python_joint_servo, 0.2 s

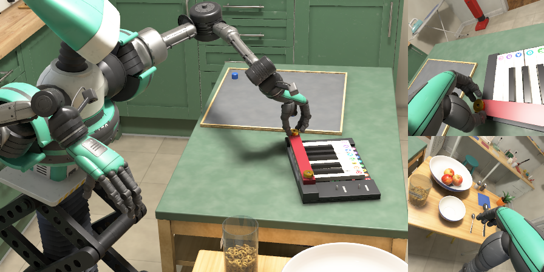R joints 61 112 -22 132 -79 69 -146, 403 -332 218, 1 0 -100, 100 1 1, 96, tips 15 -12 123, 21 106 124, 4 106 125, -13 107 122, -28 104 102. L joints 130 67 -120 114 63 -93 109, 519 359 67, 2 -1 -100, -45 -89 0, 26, tips 16 -27 124, 24 -68 125, 6 -66 125, -10 -40 66, -22 -40 60. Torso joints 179. Base. Camera 1086 -1215 915, -42 78 -46, 89 45 -4
right.servo_j([1.063, 1.952, -0.380, 2.308, -1.382, 1.204, -2.557])
right.gripper.move(0.096)
right.move_thumb(0.015, -0.012, 0.123)
right.move_index(0.021, 0.106, 0.124)
right.move_middle(0.004, 0.106, 0.125)
right.move_ring(-0.013, 0.107, 0.122)
right.move_little(-0.028, 0.104, 0.102)
left.servo_j([2.265, 1.163, -2.092, 1.986, 1.095, -1.617, 1.903])
left.gripper.move(0.026)
left.move_thumb(0.016, -0.027, 0.124)
left.move_index(0.024, -0.068, 0.125)
left.move_middle(0.006, -0.066, 0.125)
left.move_ring(-0.010, -0.040, 0.066)
left.move_little(-0.022, -0.040, 0.060)
torso.move(0.179)
base.move(0.000, 0.000, 0.000)

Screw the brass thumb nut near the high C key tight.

right.servo_j([1.066, 1.954, -0.380, 2.309, -1.379, 1.204, -2.556])
left.servo_j([2.216, 1.038, -2.066, 1.862, 1.213, -1.773, 2.164])
left.gripper.move(0.019)
left.move_thumb(0.015, -0.031, 0.124)
left.move_index(0.024, -0.065, 0.125)
left.move_middle(0.006, -0.061, 0.125)
